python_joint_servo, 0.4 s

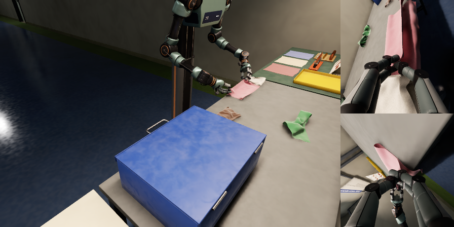R joints -23 8 96 72 -51 126, 382 -115 855, 49 70 -51, -70 -2 -71, 0, tips 0 1 143, 12 -9 141, -12 2 148. L joints -22 14 94 79 -50 -53, 390 152 856, 49 -71 -51, -72 0 -70, 0, tips 0 -1 144, 12 -3 146, -12 -2 146. Torso joints 849. Base. Camera 888 -1325 1458, -55 64 -54, 76 65 0
right.servo_j([-0.406, 0.136, 1.682, 1.249, -0.886, 2.206])
right.gripper.move(0.000)
right.move_thumb(0.000, 0.001, 0.143)
right.move_index(0.012, -0.009, 0.141)
right.move_middle(-0.012, 0.002, 0.148)
left.servo_j([-0.380, 0.247, 1.642, 1.376, -0.880, -0.918])
left.gripper.move(0.000)
left.move_thumb(0.000, -0.001, 0.144)
left.move_index(0.012, -0.003, 0.146)
left.move_middle(-0.012, -0.002, 0.146)
torso.move(0.849)
base.move(0.000, 0.000, 0.000)

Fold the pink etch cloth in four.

right.servo_j([-0.434, 0.132, 1.674, 1.280, -0.870, 2.154])
right.move_thumb(0.000, 0.024, 0.126)
right.move_index(0.012, -0.020, 0.133)
right.move_middle(-0.012, -0.024, 0.131)
left.servo_j([-0.407, 0.252, 1.633, 1.413, -0.867, -0.981])
left.move_thumb(0.000, -0.027, 0.125)
left.move_index(0.012, 0.020, 0.133)
left.move_middle(-0.012, 0.021, 0.133)
